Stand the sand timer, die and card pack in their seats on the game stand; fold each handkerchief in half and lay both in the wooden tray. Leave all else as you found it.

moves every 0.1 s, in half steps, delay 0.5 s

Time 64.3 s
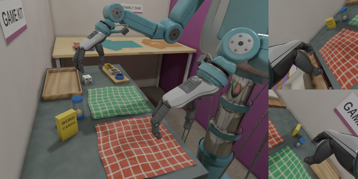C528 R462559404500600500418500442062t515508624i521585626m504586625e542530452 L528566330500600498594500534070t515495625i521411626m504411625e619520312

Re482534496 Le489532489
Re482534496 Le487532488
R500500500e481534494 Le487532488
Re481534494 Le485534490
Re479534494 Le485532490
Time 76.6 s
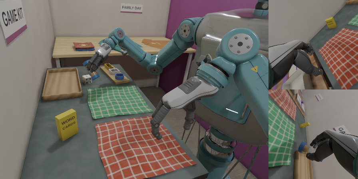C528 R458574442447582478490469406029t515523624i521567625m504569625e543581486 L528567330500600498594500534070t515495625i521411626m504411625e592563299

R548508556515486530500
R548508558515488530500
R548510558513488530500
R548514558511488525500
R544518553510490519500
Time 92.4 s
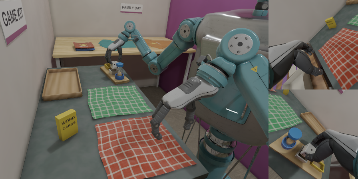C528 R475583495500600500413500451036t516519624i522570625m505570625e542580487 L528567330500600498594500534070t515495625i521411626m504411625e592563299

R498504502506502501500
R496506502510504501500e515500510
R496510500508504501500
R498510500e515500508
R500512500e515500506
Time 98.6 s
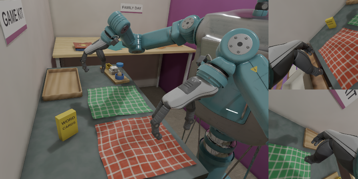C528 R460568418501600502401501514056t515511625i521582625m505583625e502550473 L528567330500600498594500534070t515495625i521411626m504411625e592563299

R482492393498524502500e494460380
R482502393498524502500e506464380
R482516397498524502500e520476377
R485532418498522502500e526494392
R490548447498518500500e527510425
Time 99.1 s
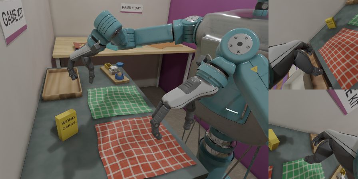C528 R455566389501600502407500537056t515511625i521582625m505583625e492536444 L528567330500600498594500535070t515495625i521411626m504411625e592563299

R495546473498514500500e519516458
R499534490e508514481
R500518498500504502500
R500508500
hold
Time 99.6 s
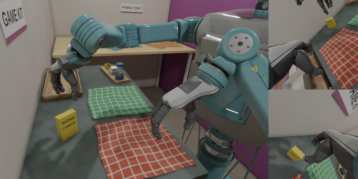C528 R450570363500600501417500556056t515511625i521582625m505583625e497532416 L528567330500600498594500535070t515495625i521411626m504411625e592563299

hold
R498504500m500499500
R498516498t500504500i500495500m500495500
R496528496
R496538496t500505500i500495500m500495500
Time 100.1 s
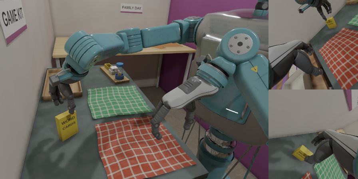C528 R450576361500600500421500561056t515511625i521582625m505583625e498534413 L528567330500600498594500534070t515495625i521411626m504411625e592563299

R498540498t500504500i500495500m500495500
R500530500t500504500i500495500m500495500
R502518500t500504500i500495500m500495500
R500508500t500505500i500495500m500495500
Rt500505500i500495500m500495500
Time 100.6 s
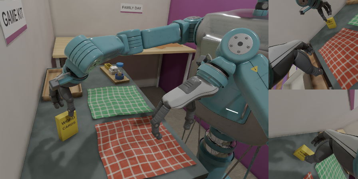C528 R449580361500600500421500561049t515514625i521578625m505578625e499536412 L528567330500600498594500534070t515495625i521411626m504411625e592563299

Rt500505500i500495500m499495500
Rt500506500i500495500m499495500
Rt500506500i500494500m500495500
Rt500506500i500494500m500494500
Rt500506500i500494500m500494500
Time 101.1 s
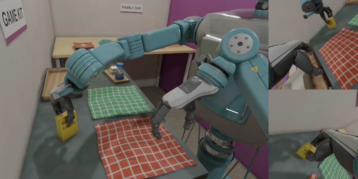C528 R449586361500600500421500561035t515521625i521570626m505571625e500538412 L528567330500600498594500534070t515495625i521411626m504411625e592563299

Rt500501500i500499500m500497500
Rt500508498i500496499m500499499
Rt501514496i499493497m500497498
Rt501518494i499490496m500495497
hold
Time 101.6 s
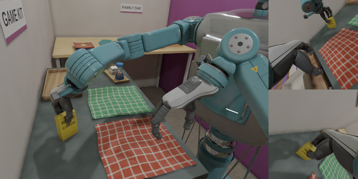C528 R449586361500600500421500561020t515528625i521563626m504563626e500538412 L528567330500600498594500534070t515495625i521411626m504411625e592563299

Rt501517495i500488497m501493498
hold
R500496500500498500500
R500476500
R502450504500498500500
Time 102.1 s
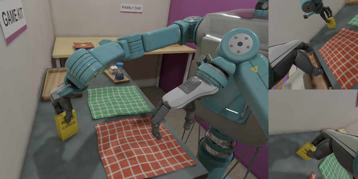C528 R449586361500600500421500561017t515530625i521562625m504562625e500538412 L528567330500600498594500534070t515495625i521411626m504411625e592563299

R502424518500496500500
R503416541500494500500e474464553
R504428569500490500500e468472587
R508452591500484500500e467474615
R510476606500480500500e475468634
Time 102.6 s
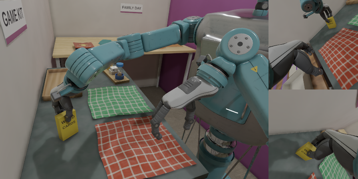C528 R449583361500600500420500560017t515529625i522561626m504562626e499536413 L528567330500600498594500534070t515495625i521411626m504411625e592563299

R511492614500478498500e488464642
R511502614500476498500e502476639
R511504614500476498500
R509502614500476498500
R511498614500476498500
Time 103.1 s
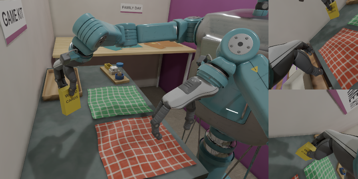C528 R451566377499600500414499552017t515529625i522561626m505562626e491528437 L528567330500600498594500534070t515495625i521411626m504411625e592563299

R511498612502476498500
R509500612500476500500
R509500612500476500500
R511500614500476500500
R509498612500476498500
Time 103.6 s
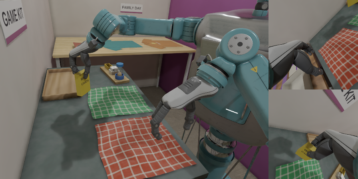C528 R453566407500600499405500532017t515529625i522561626m505562626e497525474 L528567330500600498594500534070t515495625i521411626m504411625e592563299

R509498612500476498500
R509500612500478500500
R511500614500478500500
R511500614500476500500
R509500612502476500500e587494534
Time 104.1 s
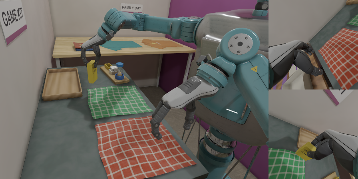C528 R456566437500600500400500509017t515529625i522561626m505562626e518522502 L528567330500600498594500534070t515495625i521411626m504411625e592563299

R509500612502476500500t502517495i499489496e570498522
R509498612500474500500e562504517
R509498614500474500500e549508512
R509500612502476500500e535514508
R510506610502476500500
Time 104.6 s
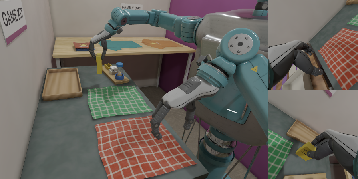C528 R459566467500600500401500488017t515529625i522561626m505562626e543518516 L528567330500600498594500534070t515495625i521411626m504411625e592563299

R510510606502476500500
R510522590502478500500
R507532563502482500500
R502530534502488500500
R500522514502494500500
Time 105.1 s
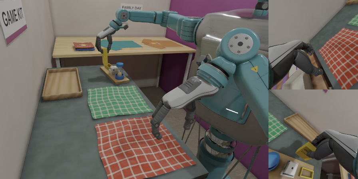C528 R462566497500600500406500466017t516529625i522561626m505562626e555520519 L528567330500600498594500534070t515495625i521411626m504411625e592563299

R500512502500496500500
hold
hold
R500500500
hold
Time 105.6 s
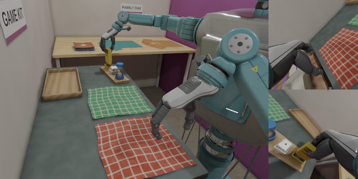C528 R463572515499600500412499452017t516529625i522561626m505562626e554524519 L528567330500600498594500534070t515495625i521411626m504411625e592563299

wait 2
R502500500
R506504501500500504500
R508508501499500506500
R504510500
R500512500
R500512500
R500510500
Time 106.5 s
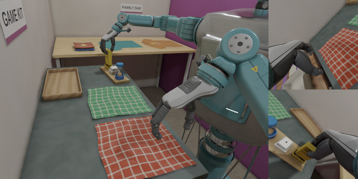C528 R463574515499600500413499451017t516529625i522561626m505562626e554525519 L528567330500600498594500534070t515495625i521411626m504411625e592563299

R500510500
R500510500
R500510500
R500512500
R500512500
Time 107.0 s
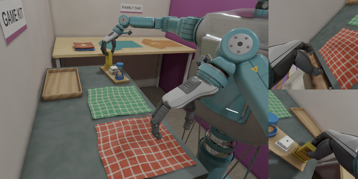C528 R464577515497600499413497451017t516529625i522561626m505562626e556526519 L528567330500600498594500534070t515495625i521411626m504411625e592563299

R500510500
R500510500
R500512500
R500510500
R500498500
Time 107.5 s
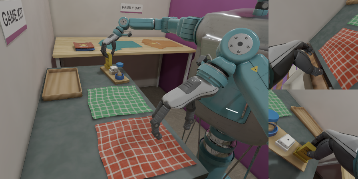C528 R464580515497600499413497451017t516529625i522561626m505562626e555527519 L528567330500600498594500534070t515495625i521411626m504411625e592563299

R500498500
hold
hold
hold
hold
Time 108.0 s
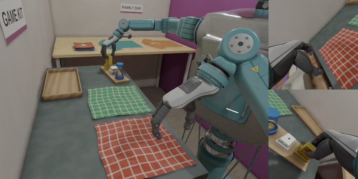C528 R464582515496600499413497451017t516529625i521561626m505561626e555527519 L529567330500600498594500534070t515495625i521411626m504411625e592563299

Rt502511497i499493498m500496498 L498504500
Rt500503500i500498500m500499500 L498508502e503494492
R500498500t500499500i500501500m500501500 L496512502e506490487
R500492500t500499500i500501500m500502500 L496514502e505490489
R500474496t500499500i500502500m500502500 L496516502e507494491
R497454488500502500500t500498500i500502500m500503500 L496516502e505496491
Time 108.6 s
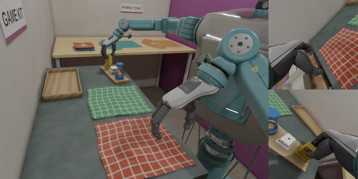C528 R464581515497600499413497451017t516529625i521561626m504561626e555527519 L528567330500600498594500534070t515495625i521411626m504411625e593563299

R488444462t500494499i500508499m500507499 L494518501e505496491
R479446435500502500500t500492499i500510499m500510499 L492520501e505496493
R472468412500502500500t499495500 L492522501
R469492402m500504500 L494524503
R466506395500502500500 L492526503
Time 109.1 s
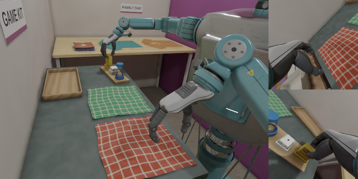C528 R464576514497600499413497451023t516526625i521564626m504564626e556526519 L527571331500600498594500534070t515495625i521411626m504411625e594561296

R468512396500504500500t500501500 L490526503
R474514394500504500500 L489528505
R480514393500504500500 L491528505
R484514392 L492528503
R490512390500504500500 L492526501
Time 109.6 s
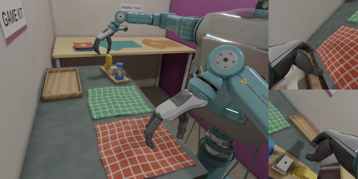C528 R457569491497600500412497453039t515519625i521574625m504574625e549521518 L525577331501600498594500535070t515495625i521411626m504411625e595562295

R498514391 L492526503
R504514392498504500500 L494524503
R512514393498504500500 L494522503
R520514394500504500500 L494520501
R530516395 L496518502
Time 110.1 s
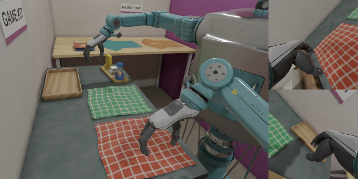C528 R452573463497600501410498456038t515520625i521574625m504574625e535519513 L522584332501600498594500534070t515495625i521411626m504411625e596565297

R540516398500504500500 L496514502
R549514403 L496512502
R555514408500504500500 L498510500
R561516410e450508448 L498508500
R566514413500502498500e450510442 L498506500
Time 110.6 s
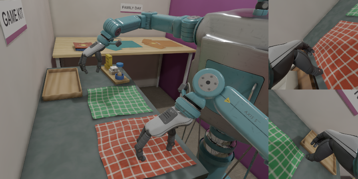C528 R456577434497600501409498459038t515520625i521574625m504574625e520522504 L521590333501600498594500534070t515495625i521411626m504411625e597567298

R570512417500504498500e451516436 L500504500
R575516422e452520424 L500504500
R579514424500502500500 L500504500
R583514427500502500500 L500504500
R583518429500504498500
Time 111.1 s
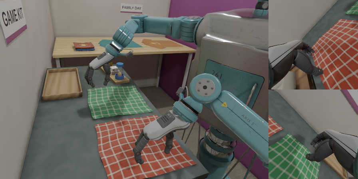C528 R471581409497600501408498461038t515520625i521574625m504574625e507526491 L520593333500600498594500534070t515495625i521411626m504411625e597568299

R578524434500504498500e472528396 L500502500
R562532447
R543538463500502500500
R522532480
R509522491
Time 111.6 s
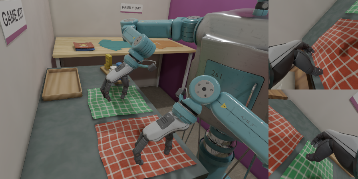C528 R492585389498600502407499464038t515520625i521574625m504574625e495533468 L520593333500600498594500534070t515495625i521411626m504411625e598568299

R502512498 L500502502
R500506500
L500500500
hold
hold
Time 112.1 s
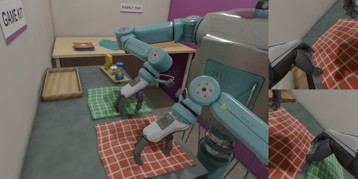C528 R502593380498600502406499466038t515520625i521574625m504574625e493539453 L520594333500600498594500534070t515495625i521411626m504411625e598568299

hold
R500514496t500494500i500505500m500505500 L498516496498502500500
R501528494502502498500t500489500i500511500m500511500 L497530492498504500500
R503536494t500485500i500515500m500515500 L497536492
R502534496 L497532494
R502526498 L500526498
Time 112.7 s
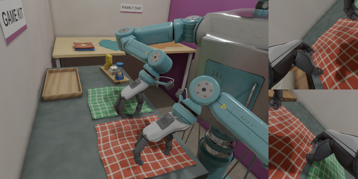C528 R502594380498600502406499466038t515520625i521574625m504574625e493540453 L520594333500600498594500534070t515495625i521411626m504411625e598568299

R500518500 L500518498
R500512500 L500512500e502498496
R500510500 L500510500
R500506500
Lt501496500i500502500m500502500
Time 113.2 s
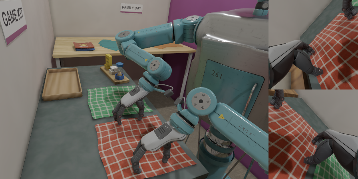C528 R503601379499600503406500467069t515505625i522589625m504589625e494544452 L519602331501600497594500533070t515495625i521411626m504411625e601571299

Lt501492500i500505500m500503500
Lt501491500m500504500
Rt500502499i500496500m500497500 Lt501490500i500506500
Rt500504499i500494500m500495500 Lt501484500i500510500m500506500
Rt500505500 Lt502480498i500512499m500507499
Rt500507500i500494500m500495500 L500506500t502480498i500512499m500507499
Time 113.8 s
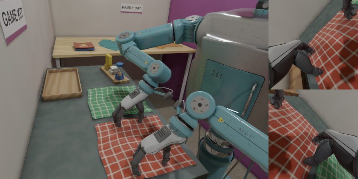C528 R503603379499600502406500467070t515504625i522589625m504589625e495545452 L519603331500600497594501533069t514495625i521411626m504412625e601571299

R502506502i500494500m500495500 Lt502481497i500511499m500507499
Ri500494500m500495500 Lt501484497i500510499m500509499
Rt501506500m500495500 Lt501488498i500511499m500509500
Rt501506500i500495500m500495500 Lt500492499i500511499m500508500
Ri500495500m500495500 Lt500494499i500510498m500506499
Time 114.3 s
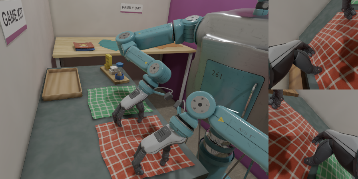C528 R503603379499600502406499467064t515506624i521585625m504586625e495545452 L520603332501600497595500533046t515483624i521423625m504420625e601571299

R500500500500500500500t500506500m500495500 L500500500500500500500t500494499i500510498m500506499
Rm500495500 Lt500494499i499509498m500506499
Rt500505500i500495500m500495500 Lt500495499
Rt500505500i500495500m500496500 Lt500495499i500504500m500504500
Ri500495500m500496500 Lt500496499i500503500m500504500
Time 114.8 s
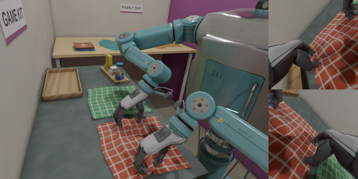C528 R503603379499600502406499467057t515509624i522583625m504580625e495545452 L519603331500600497594501533016t516464621i521434624m504432624e601571299

Rt500504500i500495500m500496500 Lt500496499i500504499m500504500
R500504500t500504500i500495500m500496500 Lt500496499i500504499m500504500
Rt500504500i500495500m500496500 Lt500495499i500505499m500503500
R500506500t500505500i500495500m500496500 Lm500503500
Ri500494500m500496500 Lt500494498i500507498
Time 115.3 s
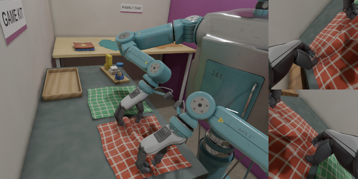C528 R503603379499600502406499467043t515516624i522576625m504573625e495545452 L519603331500600497594501533001t517457620i521443623m504440623e601571299

Rt500505500m500496500 Lt500493498m500503500
Rt500505500i500493499m500496500
Rt500505500i500493499m500496500 Li499508498
Rt501506500i500493499m500496500 Lt500492497m500502499
Rt501506500i500495500m500496500 Li499509497m500503499
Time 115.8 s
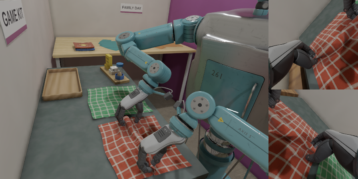C528 R502603379498600502406499467036t515518624i521572626m504566625e495545452 L519603331500600497594501533000t516457621i521443623m504445623e601571299

Rt501503500i500496500m500495500 Lt501491497
Rt501501500i500496500m500495500 Li500509497
Ri500495500m500495500 Lt501490497
Ri500495500m500495500 Lm500503499
R500504502i500495500m500495500 L498500500i499510496
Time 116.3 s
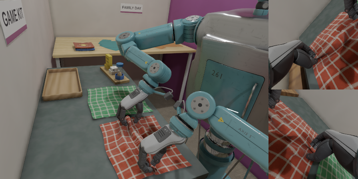C528 R503603379499600502406500467025t514522625i521564625m504560625e495545452 L519603331500600497594501533000t516457621i520444624m504446623e601571299

R500498502i500494500m500495500 L498494500t500489496
R502488500i499493500m500495500 L500484500i499511496m500503499
R502470500i499493499m500495500 L500466500
R500456498i500493499 L500454500m501504499
R500452500i500493499 L500450502
